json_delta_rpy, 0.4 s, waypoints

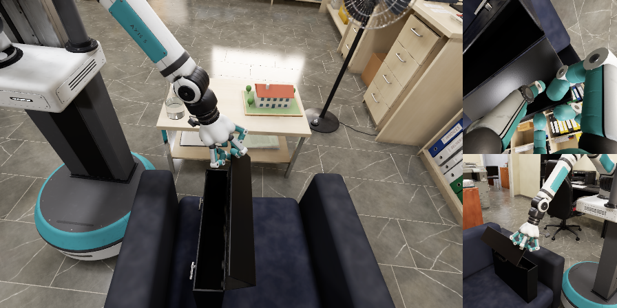R 143 670 769, 5 42 -91, -6 91 42, 20, tips 0 0 146, 26 -8 108, 15 22 107, -16 22 108, -25 -8 108. Camera 609 681 1312, -66 -1 -75, -9 99 7

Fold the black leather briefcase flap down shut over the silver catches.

{"arm": {"position": {"x": 2.6, "y": -25.2, "z": -5.4}, "rotation": {"roll": 4.9, "pitch": -0.6, "yaw": -0.7}, "thumb": {"thumb_x": 0.0, "thumb_y": 0.3, "thumb_z": 0.1}, "index": {"index_x": 0.2, "index_y": -0.2, "index_z": 0.1}, "middle": {"middle_x": 1.9, "middle_y": -0.9, "middle_z": 2.9}, "ring": {"ring_x": -0.1, "ring_y": 0.3, "ring_z": 0.5}, "little": {"little_x": -0.4, "little_y": -0.2, "little_z": 0.8}}}
